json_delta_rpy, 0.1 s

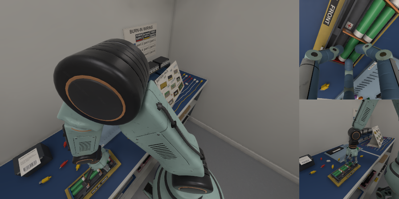R 315 204 44, 12 0 -99, 99 1 12, 28, tips 0 -21 147, 20 10 147, -19 11 147. Base. Camera 25 149 680, 47 -53 -70, -75 -66 0

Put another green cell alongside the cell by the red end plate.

{"arm": {"position": {"x": 2.1, "y": -2.3, "z": 9.2}, "grip": 0.25, "index": {"index_x": 1.4, "index_y": 1.0, "index_z": -0.5}, "middle": {"middle_x": -1.2, "middle_y": 1.0, "middle_z": 0.3}}}
